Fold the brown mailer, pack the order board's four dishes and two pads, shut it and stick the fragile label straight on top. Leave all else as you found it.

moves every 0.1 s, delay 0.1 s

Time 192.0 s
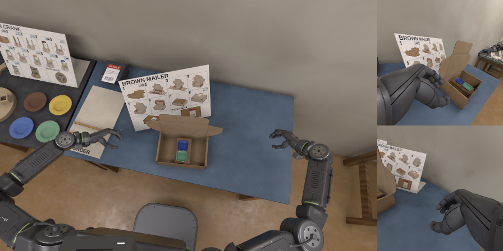C569 R593726320449586500488493599029t513519604i518560605m504560605r490560603l477562592e583683233 L423726316574557466454507412029t513481605i518440606m503441606r489439602l477438591e339685252

B479458512
B483465510
B487474507
B492484505
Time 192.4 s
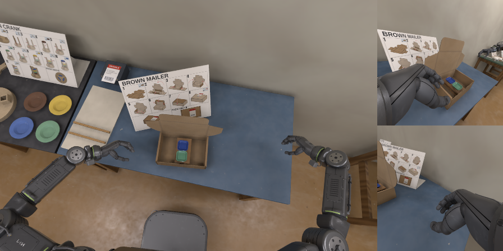C569 R605726314449586498485493599029t513519604i518560605m504560605r490560603l477562592e600683226 L435726304575557468457507410029t513481605i518440606m503441606r489439602l477438591e355685236

hold
hold
hold
hold
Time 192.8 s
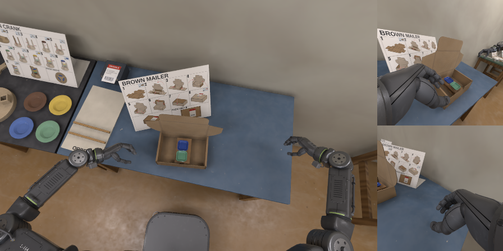C569 R606726313450586498484493599029t513519604i518560605m504560605r490560603l477562592e603683225 L436726302576557469457507410029t513481605i518440606m503441606r489439602l477438591e358685232

hold
hold
hold
hold
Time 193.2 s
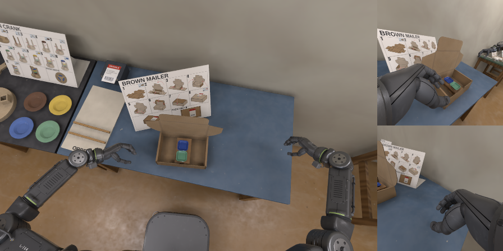C569 R606726313449586498484493599029t513519604i518560605m504560605r490560603l477562592e603683224 L437726302576557469457507410029t513481605i518440606m503441606r489439602l477438591e358685232

hold
R473498502500502509500 L495499520499496495500
R448498505500504518500 L491497540497491490500
R428498508499505525500 L489497557496488485500
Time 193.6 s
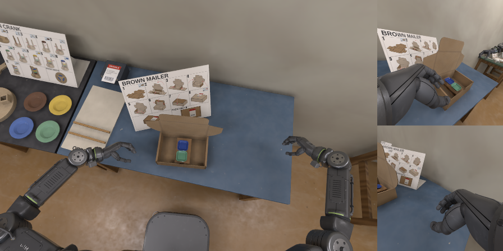C569 R602726313446584498486492599029t513519604i518560605m504560605r490560603l477562592e603683224 L436726305578555470459508409029t513481605i518440606m503441606r489439602l477438591e358686233

R419498510499506528500 L490497563495486483500
R416498510499506529500e496517494 L497500564495486483500
R416498510500506530500e493520498 L506501563495485483500
R418499515500506531500 L518505560495485483500
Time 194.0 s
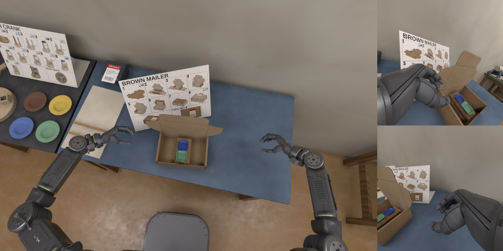C569 R576725317424565502494491599029t513519604i518560605m504560605r490560603l477562592e603687221 L434725326590538479474508404028t513481605i518440606m503441606r489439602l477438591e366697241

R421501523500507532500 L526507554496485483500e549534530
R431505539499507532500e461551532 L523506538497489488500e539527521
R443508549499507530500e448555542
R462507541499505522500e454543536
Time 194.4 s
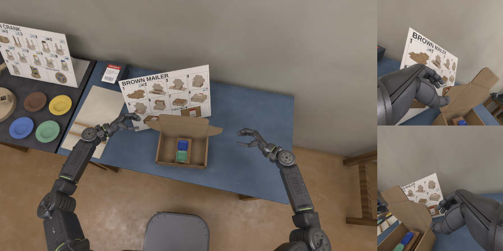C569 R552725326407535507504491600029t513519604i518560605m504560605r490560603l477562592e597698225 L440726342597522490489507401028t513481605i518440606m503441606r489439602l477438591e380707251

R478505523e470524522 L501500501
Re486510510
R497500501
hold
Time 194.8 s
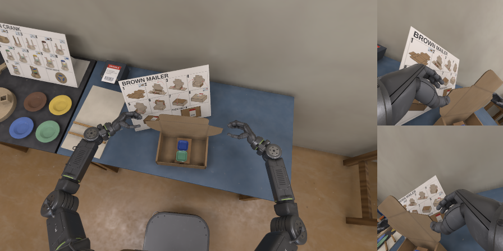C569 R544726334403521510508493599029t513519604i518560605m504560605r490560603l477562592e586708233 L441726344598521492490507401028t513481605i518440606m503441606r489439602l477438591e382708252

hold
hold
hold
R501498499 L500499500
hold
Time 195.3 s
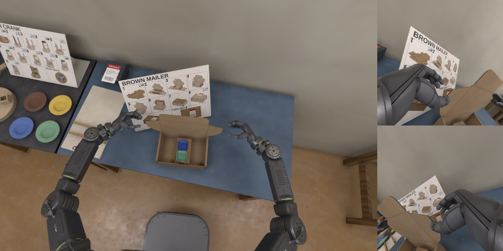C569 R544726334403521510509493599029t513519604i518560605m504560605r490560603l477562592e585708233 L441726344598521492491507401028t513481605i518440606m503441606r489439602l477438591e382708252

hold
hold
hold
R487499500 L513499498
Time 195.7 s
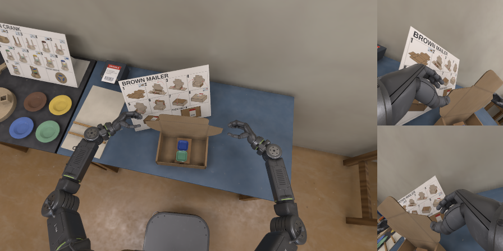C569 R544726334403521510509493599029t513519604i518560605m504560605r490560603l477562592e585708233 L441726344598521492491507401028t513481605i518440606m503441606r489439602l477438591e382708252

R475499502 L526499497
R465499503 L536499496
R464499503t500502500i500497500m500498500r500496500l500498500 L536499496t500497500i500504500m500503500r500502500l500503500
R473499501t500505500i500495500m500495500r500494500l500496500 L527499496t500494500i500506500m500506500r500504500l500505500
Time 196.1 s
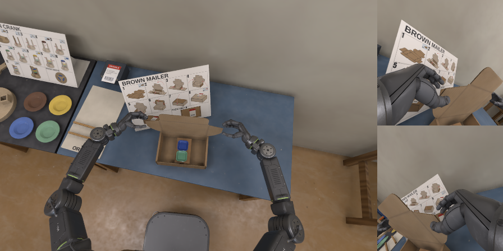C569 R537726335403521510509493599029t513519604i518560605m504560605r490560603l477562592e584709234 L449726343597521492490507401028t513481605i518440606m503441606r489440602l477439591e384709253

Ri500494500r500494500l500496500 Li500507500r500504500l500505500
Rt500504500i500494500m500495500r500494500l500495500 Lt500495500i500507500m500506500r500504500l500505500
Rt500504500i500494500m500495500r500494500l500495500 Lt500495500i500507500m500506500r500504500l500505500
Ri500494500m500495500r500494500l500494500 Lt500495500i500507500m500506500r500504500l500505500
